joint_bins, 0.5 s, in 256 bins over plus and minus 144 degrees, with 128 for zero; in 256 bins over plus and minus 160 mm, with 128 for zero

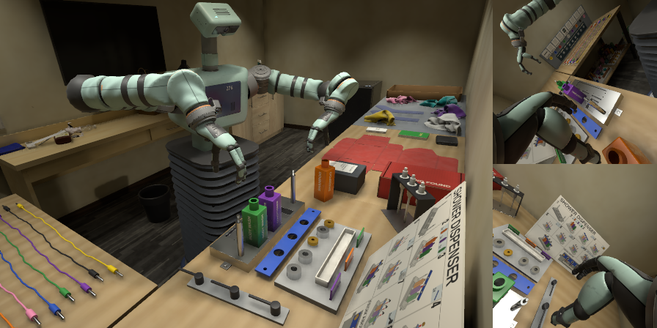R joints 85 84 -69 99 101 -70 54, 565 -332 281, 0 1 -100, 100 8 0, 67, tips 13 0 105, 20 79 105, 6 79 106. L joints 71 47 -47 91 126 -89 -12, 505 82 213, 0 0 -100, 0 100 0, 74, tips 13 4 105, 20 -82 105, 5 -83 105. Torso joints 255. Base. Camera 1030 -656 544, -71 58 -40, 65 76 -6

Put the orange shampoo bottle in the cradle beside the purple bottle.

128 128 128 128 128 128 128 210 128 128 128 128 128 128 128 128 128 122 130 130 128 129 128 121 235 128 128 128 128 128 128 128 128 128 128 128 128 128
